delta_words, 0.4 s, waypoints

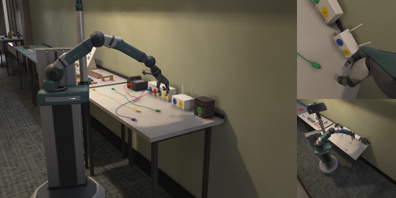R 98 547 1925, 2 95 -31, 83 16 53, 23, tips 15 20 124, 15 73 125, 6 43 74. Base. Camera 683, 0 29 96, 100 0 0

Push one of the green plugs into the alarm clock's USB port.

R left 45 down 68 away 29 tipnear 2 ccw 7 tipright 1 open 1t500500500i500500500m500500500 B500500500
